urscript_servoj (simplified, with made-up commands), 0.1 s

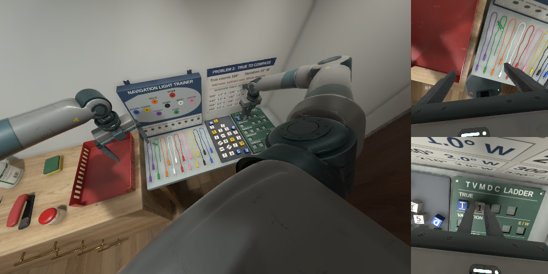R joints 54 82 -91 77 92 -50 19, 433 -729 39, 6 -3 -100, -41 -91 0, 25. L joints 86 14 -95 98 -95 84 -95, 560 -21 222, 0 0 -100, 0 -100 0, 128. Torso joints 857. Base. Camera 110 -53 752, 43 -39 -81, -67 -74 0
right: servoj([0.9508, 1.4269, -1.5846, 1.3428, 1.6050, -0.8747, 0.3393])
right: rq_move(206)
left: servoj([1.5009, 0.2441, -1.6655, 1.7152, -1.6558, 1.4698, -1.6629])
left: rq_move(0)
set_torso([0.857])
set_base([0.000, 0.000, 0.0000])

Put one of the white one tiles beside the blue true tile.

right: servoj([0.9367, 1.4143, -1.5880, 1.3239, 1.6115, -0.8575, 0.3325])
right: rq_move(255)
set_base([0.000, 0.000, 0.0006])
